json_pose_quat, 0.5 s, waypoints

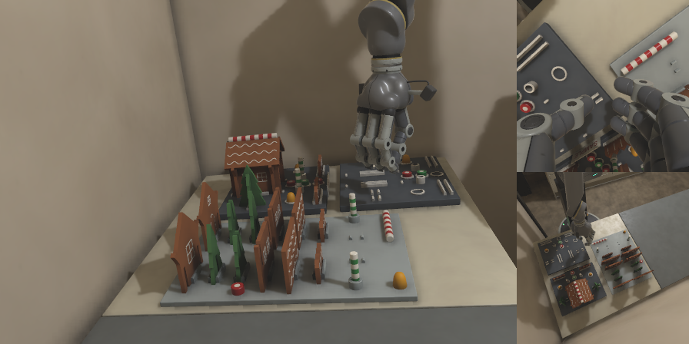R 472 -160 119, 5 4 -100, 72 69 7, 24, tips 0 -24 176, 30 23 178, 0 23 179, -30 23 178. Base. Camera 650 856 446, 9 -95 -30, -99 -5 -13
{"arm": {"position": [0.472, -0.160, 0.119], "rotation": [0.016, 0.394, 0.918, 0.029], "gripper": 0.024, "thumb": [0.000, -0.024, 0.176], "index": [0.030, 0.023, 0.178], "middle": [0.000, 0.023, 0.179], "ring": [-0.030, 0.023, 0.178]}, "base": [0.000, 0.000, 0.000]}

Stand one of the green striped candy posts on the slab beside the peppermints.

{"arm": {"position": [0.542, 0.029, 0.128], "rotation": [0.024, 0.392, 0.918, 0.053], "middle": [0.000, 0.023, 0.178]}, "base": [0.000, 0.000, 0.001]}
